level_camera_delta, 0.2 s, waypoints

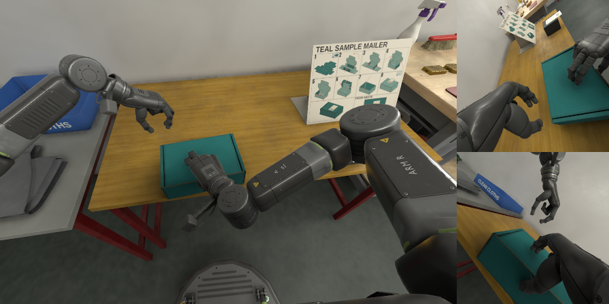R -93 493 297, -27 87 42, -48 -50 73, 69, tips 16 4 124, 23 88 126, 7 88 126, -10 40 66, -21 39 59. L -211 410 416, -2 100 1, -85 -2 -52, 34, tips 15 -22 124, 24 -71 126, 7 -71 125, -10 -40 66, -21 -39 60. Base. Head -5 49. Camera 571, 0 79 61, 100 -1 0

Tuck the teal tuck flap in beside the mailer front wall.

R495501520500500500497t499503500m500501500r500500500l500500500 L500501501500500500501t500500500i500500500m500500500r500500500l500500500 B500500500 E500500
